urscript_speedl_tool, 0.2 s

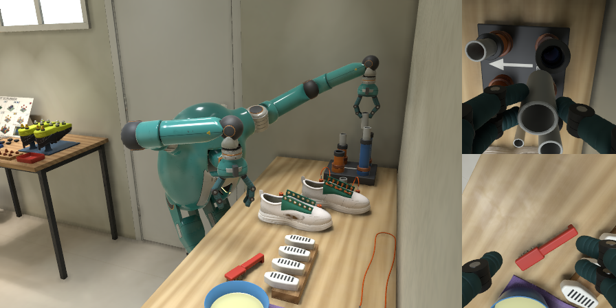R -7 505 1017, 1 100 1, 97 -1 23, 64, tips 0 -41 146, 12 40 147, -12 40 147. L 616 407 1690, -1 100 0, 91 1 -41, 23, tips 0 22 145, 12 -17 146, -12 -20 146. Base. Camera 710, -1 32 95, 100 3 0

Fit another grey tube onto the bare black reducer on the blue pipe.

speedl(in_tool([0.000, 0.000, 0.000, 0.00, 0.00, 0.00]), a=5) # right
rq_move(124) # right
set_thumb([0.000, 0.000, 0.000]) # right
set_index([0.000, 0.000, 0.000]) # right
set_middle([0.000, 0.000, 0.000]) # right
speedl(in_tool([0.095, 0.058, 0.018, 0.00, 0.00, 0.00]), a=5) # left
rq_move(239) # left
set_thumb([0.000, 0.000, 0.000]) # left
set_index([0.000, 0.000, 0.000]) # left
set_middle([0.000, 0.000, 0.000]) # left
set_base([0.000, 0.000, 0.00])
